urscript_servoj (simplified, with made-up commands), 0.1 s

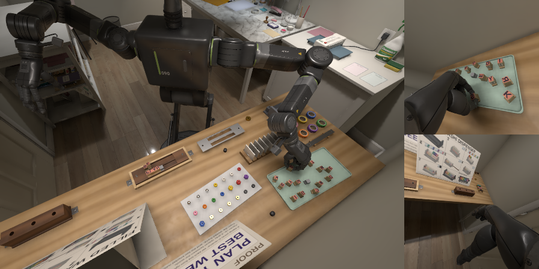R joints 56 114 -33 131 98 -64 29, 317 -399 242, 0 0 -100, 100 0 0, 96, tips 15 -12 123, 21 106 124, 4 106 125, -13 107 122, -28 104 102. L joints 115 95 -128 122 41 -84 103, 343 523 30, 2 3 -100, -38 -92 -4, 3, tips 15 -35 124, 16 -61 125, 6 -44 73, -10 -40 65, -22 -39 59. Torso joints 277. Base. Camera 721 218 694, -58 -9 -81, -15 99 0
right: servoj([0.9817, 1.9878, -0.5831, 2.2840, 1.7188, -1.1147, 0.4996])
right: rq_move(0)
right: set_thumb([0.015, -0.012, 0.123])
right: set_index([0.021, 0.106, 0.124])
right: set_middle([0.004, 0.106, 0.125])
right: set_ring([-0.013, 0.107, 0.122])
right: set_little([-0.028, 0.104, 0.102])
left: servoj([2.0064, 1.6523, -2.2325, 2.1267, 0.7111, -1.4655, 1.7991])
left: rq_move(248)
left: set_thumb([0.015, -0.035, 0.124])
left: set_index([0.016, -0.061, 0.125])
left: set_middle([0.006, -0.044, 0.073])
left: set_ring([-0.010, -0.040, 0.065])
left: set_little([-0.022, -0.039, 0.059])
set_torso([0.277])
set_base([0.000, 0.000, 0.0000])

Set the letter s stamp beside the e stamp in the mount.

right: servoj([0.9825, 1.9887, -0.5839, 2.2844, 1.7196, -1.1142, 0.4991])
left: servoj([2.0113, 1.6568, -2.2231, 2.1303, 0.7169, -1.4747, 1.7887])
left: rq_move(255)
left: set_thumb([0.016, -0.046, 0.121])
left: set_index([0.018, -0.051, 0.121])
left: set_middle([0.006, -0.044, 0.070])
left: set_ring([-0.010, -0.040, 0.062])
left: set_little([-0.021, -0.040, 0.056])
set_base([0.000, 0.000, -0.0003])
